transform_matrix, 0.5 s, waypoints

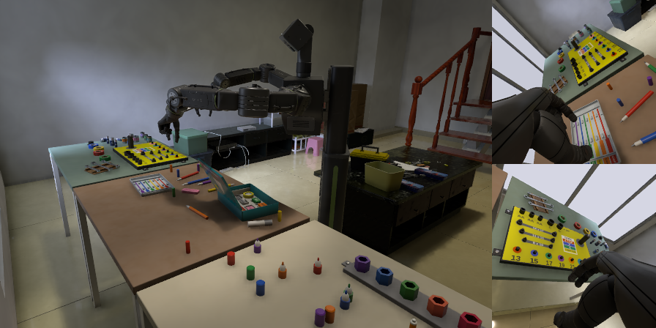R 581 -199 217, 0 0 -100, 98 18 0, 44, tips 13 11 104, 20 67 105, 5 68 105, -9 34 55, -18 33 50. L 529 338 212, -2 -4 -100, -86 52 0, 24, tips 13 -14 104, 13 -64 105, 5 -37 62, -8 -34 55, -18 -32 50. Base. Camera -12 1499 517, 20 -93 -31, -98 -21 0
right matrix: -0.183 0.983 -0.001 0.581 0.983 0.183 0.001 -0.199 0.001 -0.001 -1.000 0.217; gripper: 0.044; thumb: 0.013 0.011 0.104; index: 0.020 0.067 0.105; middle: 0.005 0.068 0.105; ring: -0.009 0.034 0.055; little: -0.018 0.033 0.050
left matrix: -0.516 -0.856 -0.021 0.529 -0.855 0.517 -0.044 0.338 0.048 -0.005 -0.999 0.212; gripper: 0.024; thumb: 0.013 -0.014 0.104; index: 0.013 -0.064 0.105; middle: 0.005 -0.037 0.062; ring: -0.008 -0.034 0.055; little: -0.018 -0.032 0.050
base: 0.000 0.000 0.000

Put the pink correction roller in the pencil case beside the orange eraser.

right index: 0.020 0.066 0.105; middle: 0.005 0.067 0.105; ring: -0.009 0.033 0.055
left matrix: -0.857 -0.505 -0.102 0.500 -0.502 0.863 -0.058 0.349 0.117 0.001 -0.993 0.144; little: -0.017 -0.032 0.049
